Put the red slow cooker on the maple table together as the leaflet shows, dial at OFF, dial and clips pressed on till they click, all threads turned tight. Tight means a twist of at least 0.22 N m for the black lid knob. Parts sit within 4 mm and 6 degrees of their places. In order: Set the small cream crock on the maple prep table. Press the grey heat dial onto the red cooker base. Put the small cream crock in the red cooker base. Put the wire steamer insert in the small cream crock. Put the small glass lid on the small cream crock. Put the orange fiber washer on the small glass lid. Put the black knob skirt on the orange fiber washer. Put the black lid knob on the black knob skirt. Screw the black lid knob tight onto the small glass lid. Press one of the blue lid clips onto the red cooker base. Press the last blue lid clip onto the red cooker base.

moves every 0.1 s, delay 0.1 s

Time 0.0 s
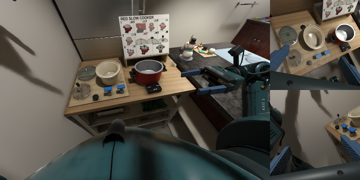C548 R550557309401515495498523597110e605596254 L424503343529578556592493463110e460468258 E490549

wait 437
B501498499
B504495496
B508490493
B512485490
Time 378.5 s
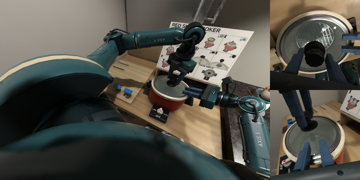C548 R562590330430533564567500574021e583594226 L548582340500600500564500423048e476542356 E550549

L500500501500449500500
L500500501500449500500
L500500501500449500500
L500500500500449500500
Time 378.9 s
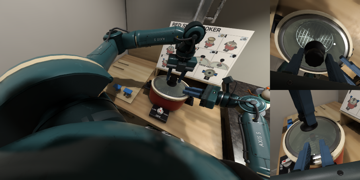C549 R561589330430533564567500574021e583593225 L548581339500600500600500490048e475542355 E550549

L500501500500448500500
L501501501500449500500
L501501501500449500500e501497500
L500500501500448500500
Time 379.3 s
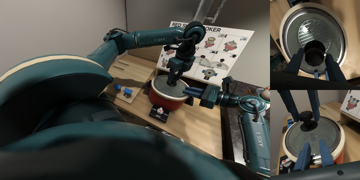C549 R561589330430533564567500574021e583593225 L548582339500600500578499562048e476541355 E550549

L500500501500460500500
L500500501499481500500
hold
hold
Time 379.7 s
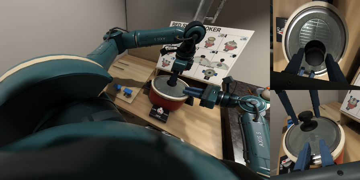C549 R561589330430533564567500574021e583593225 L548581339500600500550500587048e476541355 E550549

L500501500500501500486
hold
hold
hold
hold
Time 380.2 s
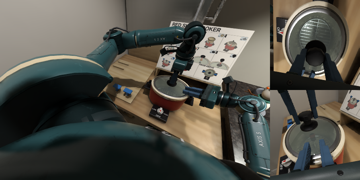C549 R561589330430533564567499574021e583593225 L548581339500600500551500586037e476541355 E550549

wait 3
L500501502
hold
hold
L500501502500521500500
L500501502500542500500
L500501502500550500500
L501501502500551500500
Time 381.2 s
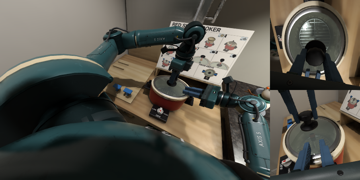C549 R561589330430533564567499574021e583593225 L548581339500600500581500559037e475542355 E550549

L501501502500551500500
L501501502500552500500
L501501502501552500500
L501501502501551500500e501495500
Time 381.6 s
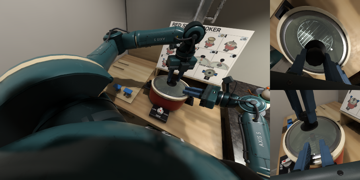C549 R561589330430533564567499574021e583593225 L548581339500600500599500486037e476542355 E550549

L502501502500551500500
L502501502500551500500
L502501501500552500500
L502501501500552500500
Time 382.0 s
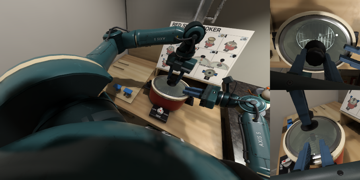C549 R562589330430533564567499574021e583593225 L547581340500600500562500421037e476541355 E550549

L502501501500551500500
L503501501500552499500
L503501500499552499500
L503501500499551500500
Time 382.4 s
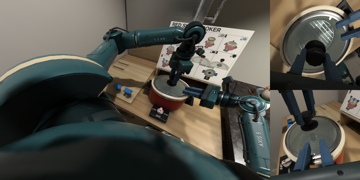C549 R561589330430533564567499574021e583593225 L547581340500600500489500401037e475541355 E550549

L502501500500551500500
L502501500500552499500
L502501500499552499500
L502501499499552500500
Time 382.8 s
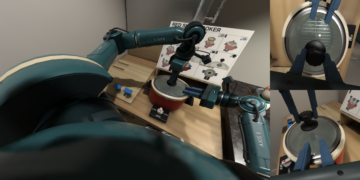C549 R561589330430533564567499574021e583593225 L547582340500600501423500437037e475542355 E550549

L502501499499552500500e501496500
L502501499499551500500
L502501499500551500500
L501501499500552500500
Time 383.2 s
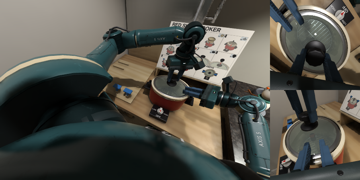C549 R561589330430533564567499574021e583593225 L548582340500600500400500508037e476541355 E550549

L501501499499552500500
L501501499499551500500
L501501499499551500500
L501501499500552500500
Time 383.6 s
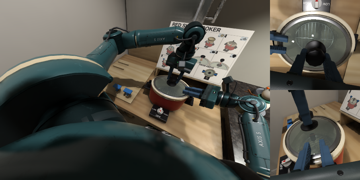C549 R561589330430533564567499574021e583593225 L548582340500600500434500575037e475541355 E550549

L501501499500552500500
L500501500499548500500
L500501500499530501500
hold
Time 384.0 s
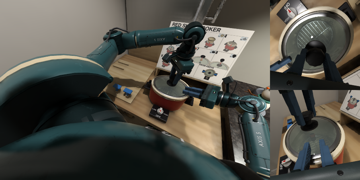C549 R562589330430533564567499574021e583593225 L548582340500600500500500600037e476542355 E550549

L500500500500502500500
hold
hold
L500500500500500500511
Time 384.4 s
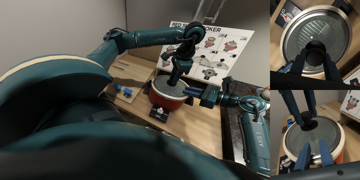C549 R561589330430533564567499574021e583593225 L548582340500600500504500600037e476542355 E550549

hold
hold
L501501501
L501501501500496500500
